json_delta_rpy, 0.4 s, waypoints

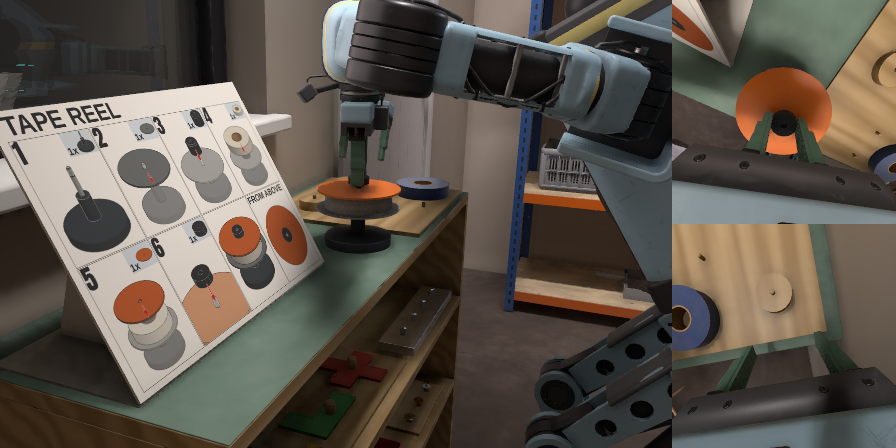R 595 -207 68, -1 35 -94, 100 0 -1, 81. L 450 209 114, 0 0 -100, 25 -97 0, 32. Base. Camera 100 1162 339, 36 -89 -29, -93 -38 1

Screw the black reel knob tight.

{"right": {"position": {"x": 0.1, "y": 0.2, "z": 0.1}}, "left": {"position": {"x": 0.0, "y": -0.1, "z": 0.0}, "rotation": {"roll": 0.0, "pitch": 0.0, "yaw": -52.0}, "grip": 0.21}, "base": {"forward": 0.0, "left": 0.2, "turn_left": 0.0}}
